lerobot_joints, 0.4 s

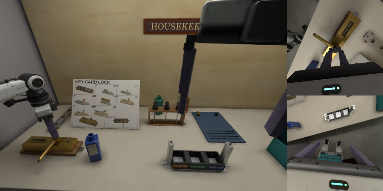R joints 144 10 -105 78 -38 98 -115, 374 -12 392, 0 0 -100, 0 -100 0, 128. L joints 88 91 -85 85 90 -93 149, 360 601 103, 0 0 -100, 42 91 0, 25. Torso joints 363. Base. Camera 153 39 522, 80 38 -45, 43 -90 0
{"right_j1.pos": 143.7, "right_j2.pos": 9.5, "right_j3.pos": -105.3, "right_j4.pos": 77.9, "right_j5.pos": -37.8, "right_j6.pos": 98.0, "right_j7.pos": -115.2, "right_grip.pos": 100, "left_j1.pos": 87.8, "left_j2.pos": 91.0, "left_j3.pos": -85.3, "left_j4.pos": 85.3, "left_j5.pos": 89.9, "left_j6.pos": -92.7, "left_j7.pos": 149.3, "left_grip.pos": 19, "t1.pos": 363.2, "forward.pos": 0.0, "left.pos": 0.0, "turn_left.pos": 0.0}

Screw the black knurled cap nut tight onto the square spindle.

{"right_j1.pos": 143.7, "right_j2.pos": 9.4, "right_j3.pos": -105.3, "right_j4.pos": 77.8, "right_j5.pos": -37.8, "right_j6.pos": 98.1, "right_j7.pos": -115.3, "right_grip.pos": 100, "left_j1.pos": 87.2, "left_j2.pos": 91.2, "left_j3.pos": -85.7, "left_j4.pos": 85.4, "left_j5.pos": 90.0, "left_j6.pos": -91.5, "left_j7.pos": 149.1, "left_grip.pos": 15, "t1.pos": 363.2, "forward.pos": 0.1, "left.pos": -0.1, "turn_left.pos": 0.0}
